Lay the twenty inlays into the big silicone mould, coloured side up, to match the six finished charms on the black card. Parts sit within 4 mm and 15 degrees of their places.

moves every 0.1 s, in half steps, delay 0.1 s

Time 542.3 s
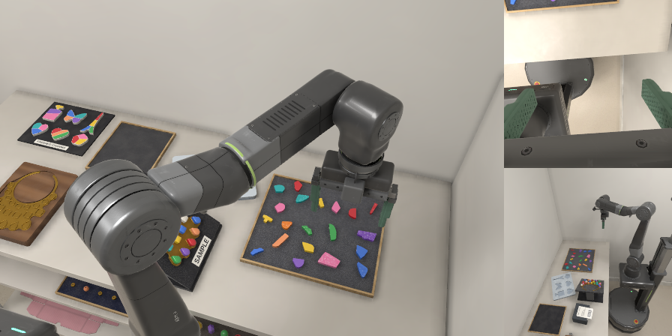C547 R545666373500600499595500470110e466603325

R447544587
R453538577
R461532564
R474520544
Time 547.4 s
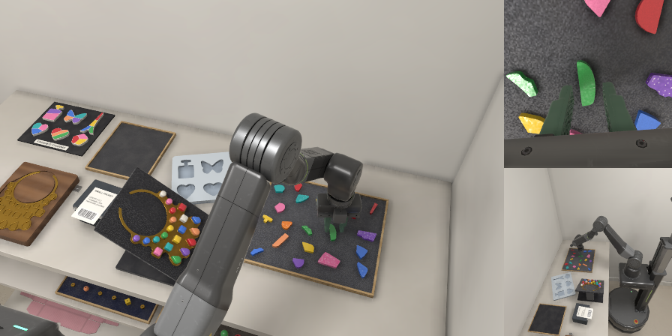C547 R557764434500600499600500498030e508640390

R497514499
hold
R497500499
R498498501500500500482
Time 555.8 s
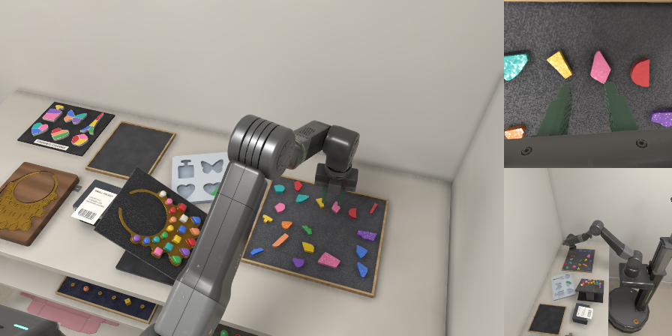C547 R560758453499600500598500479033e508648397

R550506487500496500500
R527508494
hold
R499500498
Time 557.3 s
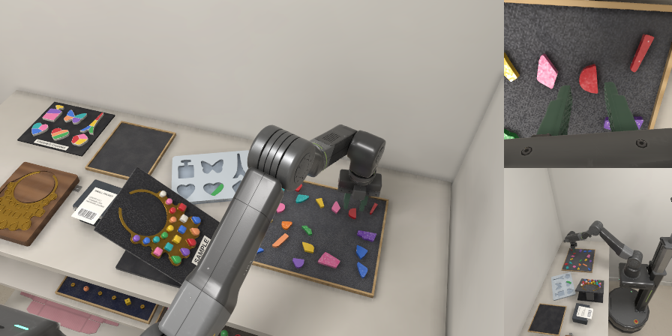C547 R573761451500600500598500482033e515653397

R498524501
R497526499502498499500
R497522499
R497512499
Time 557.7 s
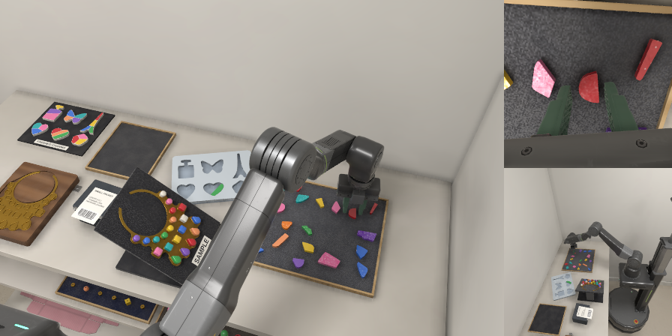C547 R573766451500600500599500483033e516656398

R500504500
hold
R497498499
R497498499499500498484
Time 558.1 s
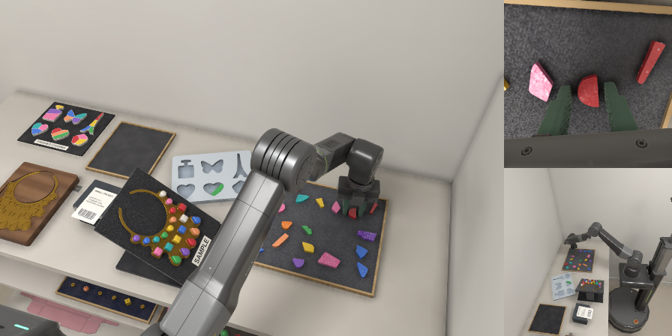C547 R573767451500600500599500483033e516657399

hold
hold
hold
hold
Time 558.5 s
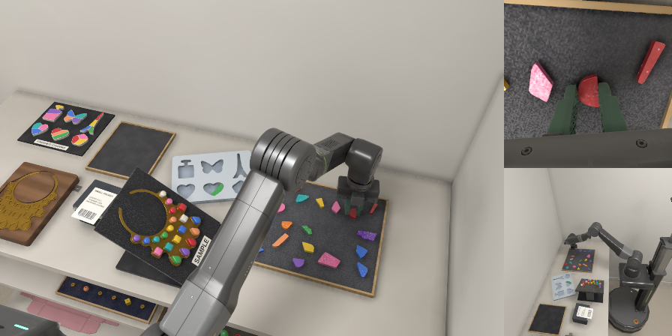C547 R573767451500600500599500483020e516657399

hold
R497480499500500500495
R490462501500502500500
R459452509500504500500
R424456517500508500500
R398470523500512500500
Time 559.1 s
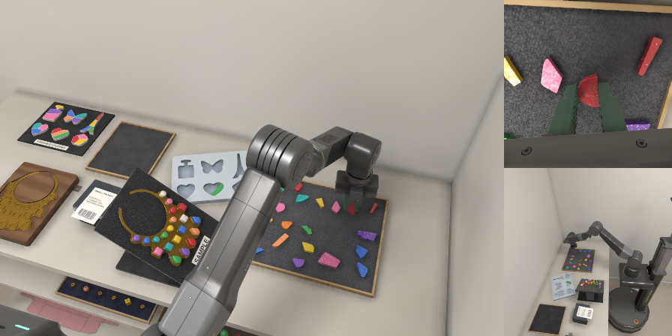C547 R569761452500600500598500482020e513652397

R385488527500512500500
R381498528500514500500
R381498528501516502500
R383498528501516502500
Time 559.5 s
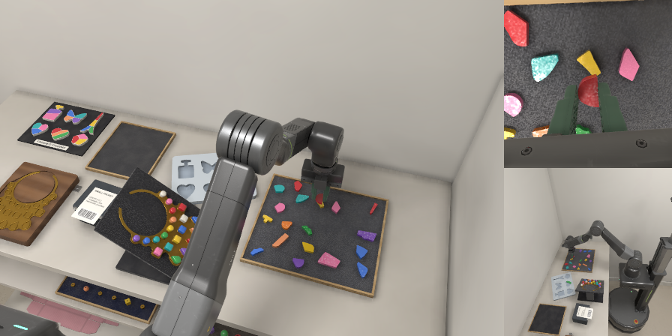C547 R546757458501600500596499472020e499644399

R383498528500518500500
R382498526498518501500
R383498528501518502500
R383498528501518502500
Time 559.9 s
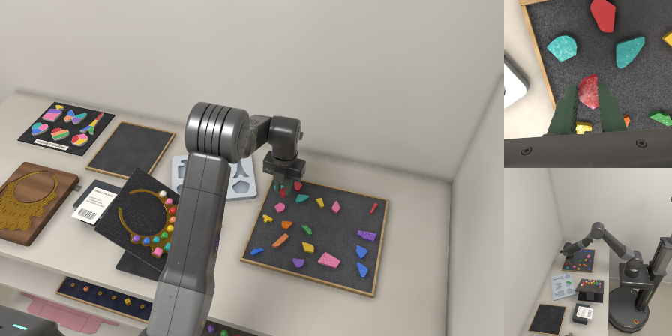C547 R520757464501600499591499460020e484640401

R383498528500516500500
R383500528500516500500
R385500527500516500500
R385500527501514502500
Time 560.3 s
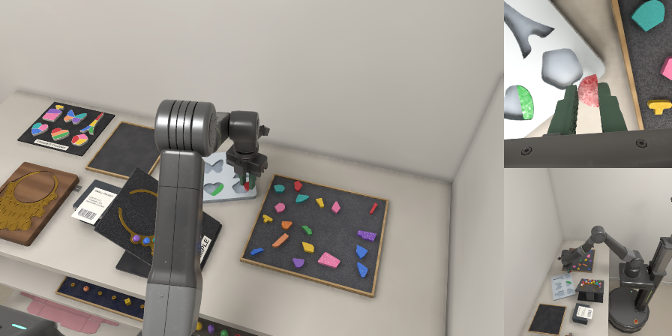C547 R494757471501600499585499448020e470640403

R389504526501512502500
R408518522500508500500
R433532514500504500500
R466532506
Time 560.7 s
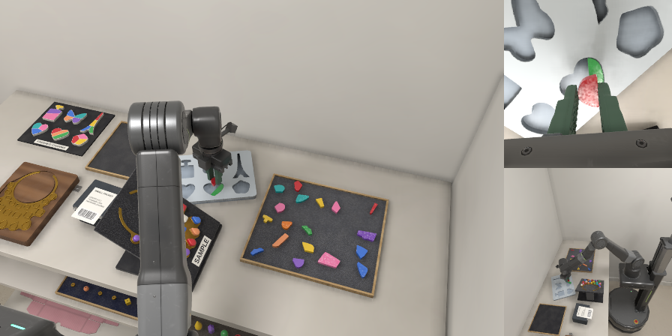C547 R470759477501600499580499440020e457642406

R490524501
R501514497
hold
hold
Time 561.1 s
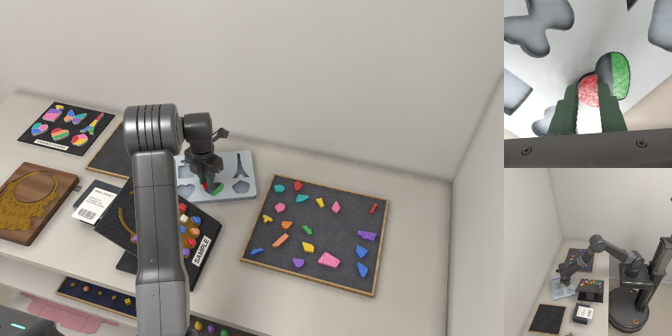C547 R465765478500600499580499440020e455646409

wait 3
R503498497
R505498496
hold
hold
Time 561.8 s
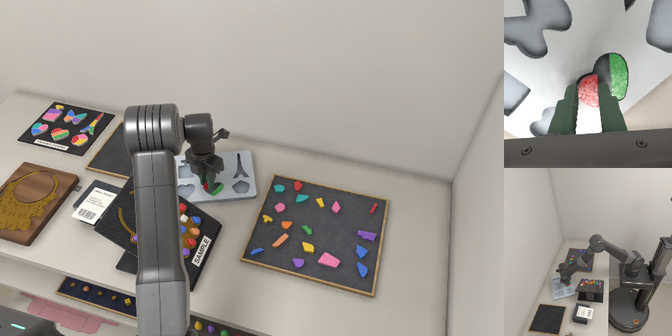C547 R466765477500600499580499440020e455646408

hold
R499504498
R499510498
R498508501500502500500
R497502503
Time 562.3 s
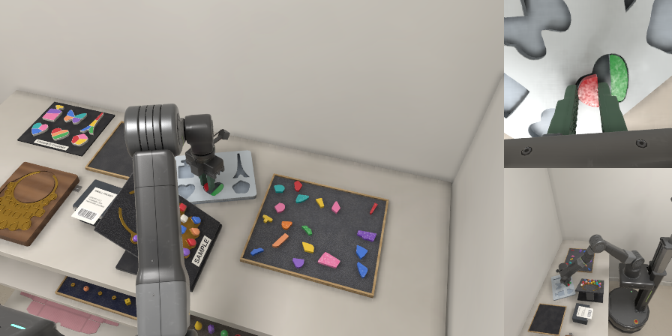C547 R466766477500600499580499440020e455647409

hold
R499498498
hold
hold
R499498498503500501510
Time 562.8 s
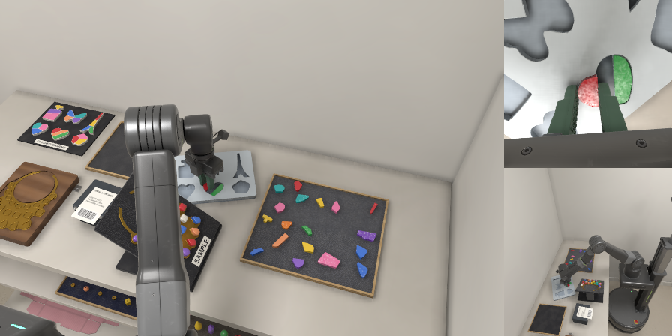C547 R465767478501600499579499439020e455647409

R499498498503500501509
R501498497500500500500
hold
hold
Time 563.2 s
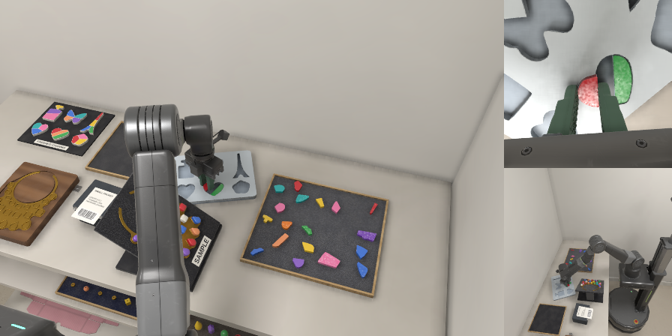C547 R465767478500600500579500439020e455647409

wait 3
R501482497
R506464492500500500497
R532458469500502500500
R562462443500504500500
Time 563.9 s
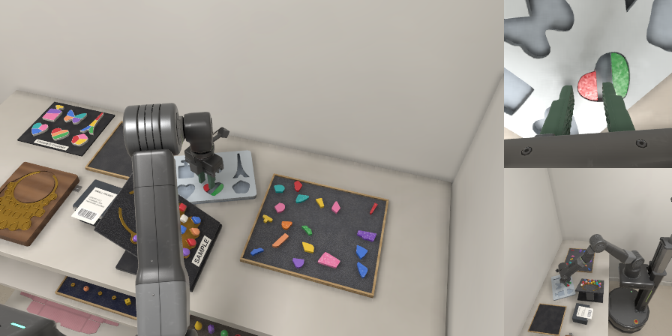C547 R466763478500600500579499439029e455645408

R580476425500504500500
R586490419500506500500
R587498417500506500500
R587500417500506500500
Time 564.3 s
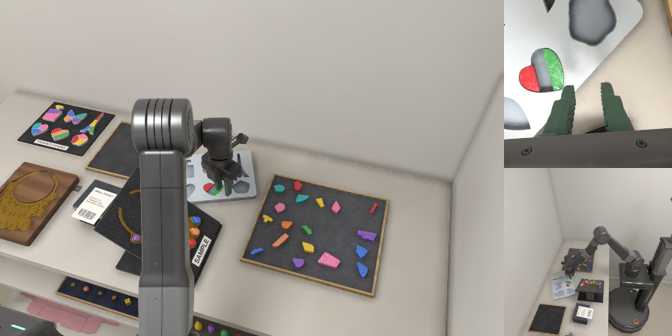C547 R482758463500600500577500436026e464635399

R587500417500506500500
R588498419500506500500
R588498419499506498500
R584500420499506498500
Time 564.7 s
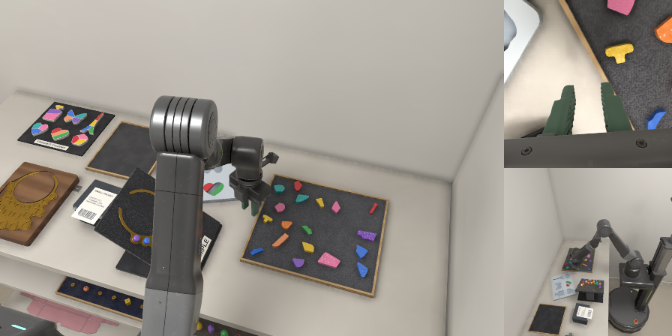C547 R501758445499600500574501433026e475629391

R572500430
R558502442498504501500
R539506463
R521510481
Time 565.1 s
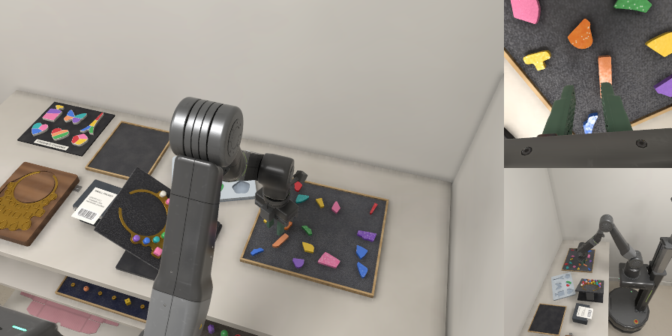C547 R517759430499600500572500430026e484626385

R508506491
hold
hold
R497500499
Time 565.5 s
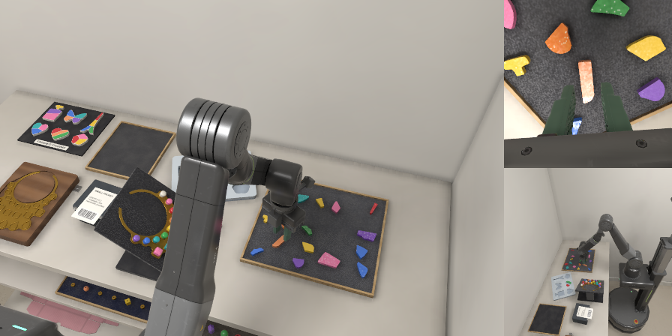C547 R520760427500600500571500430026e487626385

hold
R497506499
R497514499
R497524499
R499530498
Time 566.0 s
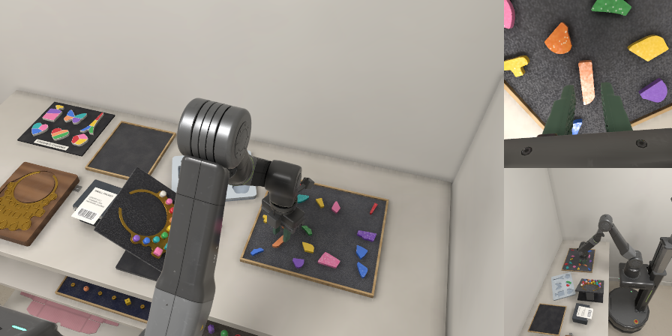C547 R520762427500600499571500430026e487627386

R499524498502498499500
R497514499
hold
R499500498
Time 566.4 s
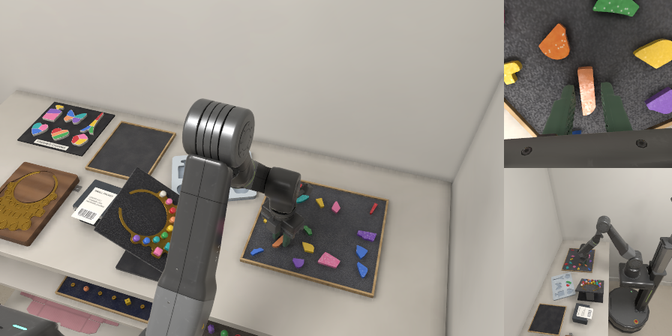C547 R520767427500600500572500431026e488630389

R499498498500500500484
hold
hold
hold
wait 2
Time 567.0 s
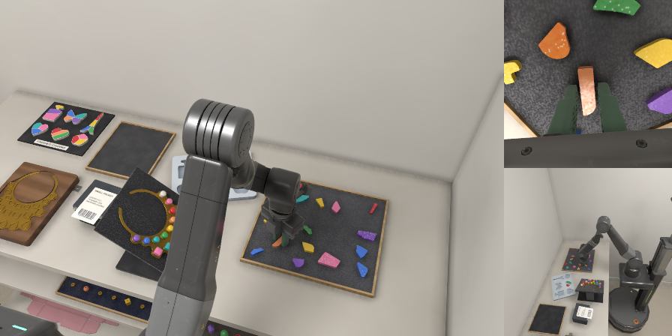C547 R520767427500600500572500431020e488630389

hold
R499500498500500500495
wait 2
R499480498500498500500
R495462504500490500500
R477454520500460500500
R458458540500432500500
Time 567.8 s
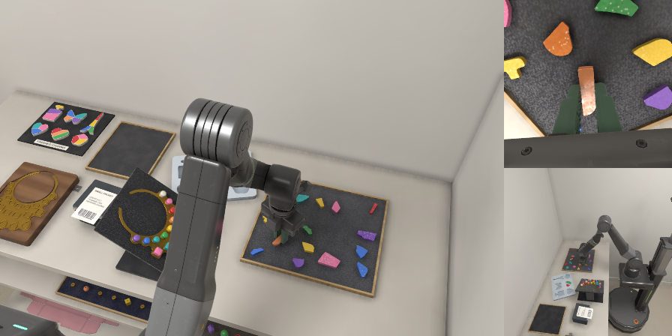C547 R520763427500600500574500433014e487628387

R450474549500418500500
R450488549500414500500
R453496544500412500500
R454498541500412500500
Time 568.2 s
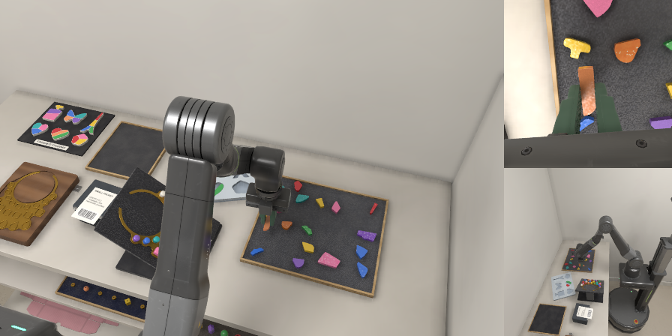C547 R511758436500600500597500477014e480627388

R456500541500412500500
R460500540500410500500
R461498537503410501500
R461498535501412502500
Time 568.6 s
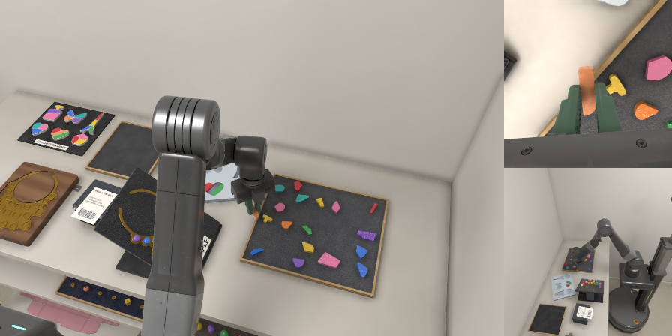C547 R500757447501600499586500551014e474629392

R461498537500412500500
R460500540502412499500
R459500538502412499500
R459498538500412500500
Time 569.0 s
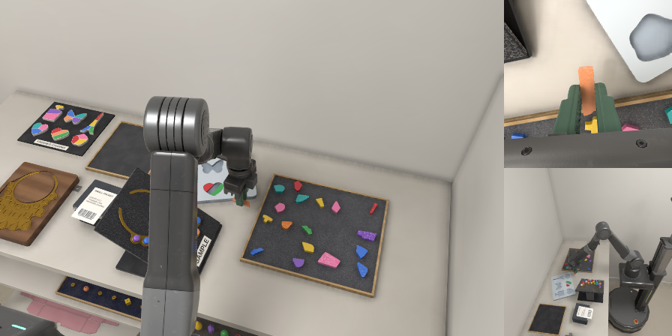C547 R491757456500600500535500594014e469632396

R457498543500412500500
R455498543501412502500
R451502546501412502500
R450504549500414500500
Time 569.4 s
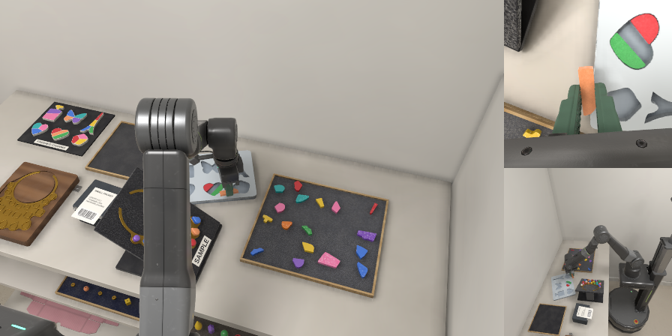C547 R483757464501600500476500597014e464636400

R451518546502428499500
R460530540503446501500
R477532522501470502500
R494526506500490500500
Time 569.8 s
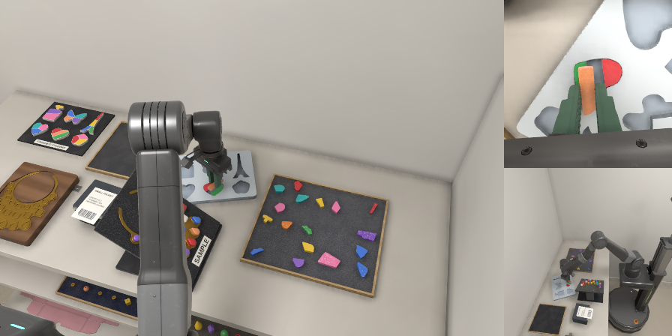C547 R472760475500600500426500567014e458643406

R499512498
R501502497
hold
hold
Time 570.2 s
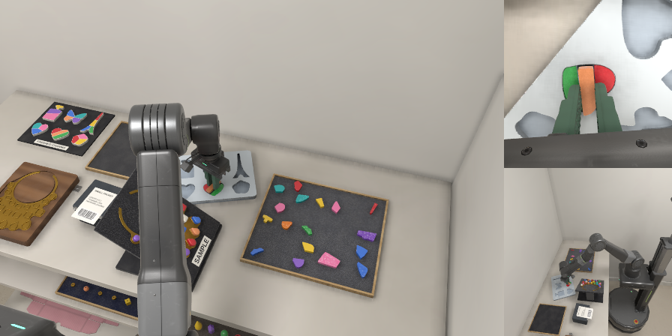C547 R470765477500600500420500561014e458645408

R501504497
R501510497
R501508497
hold
hold
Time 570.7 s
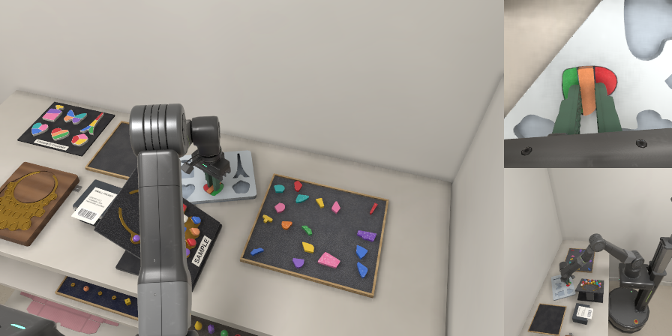C547 R470767477500600500421500561014e458646409

R499498498500500500510
R499498498500500500509
hold
hold
hold
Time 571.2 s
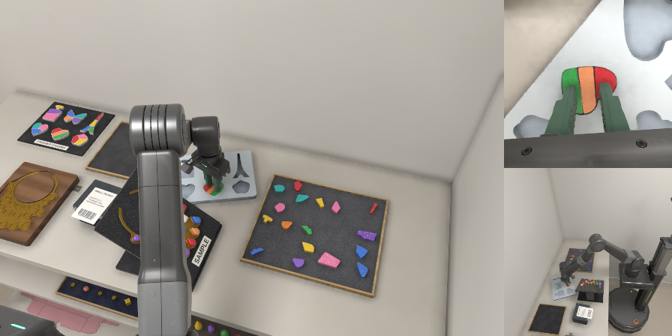C547 R470767477500600500421500561024e458646409

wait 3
R503480497500502500524
R512462492500508500500
R549456476502532499500
R591466462500558500500
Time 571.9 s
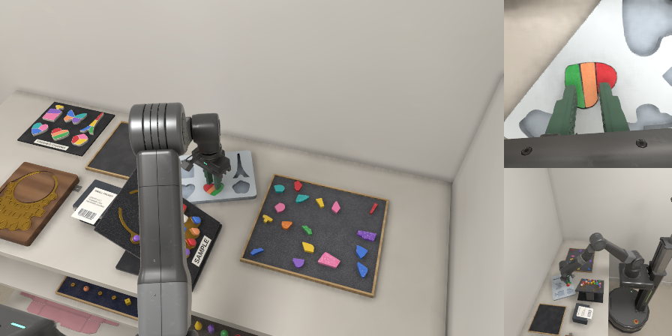C547 R471763476500600500422501563023e458644407

R613480453501578502500
R617492451500588500500
R616498449500592500500
R616500450500590500500
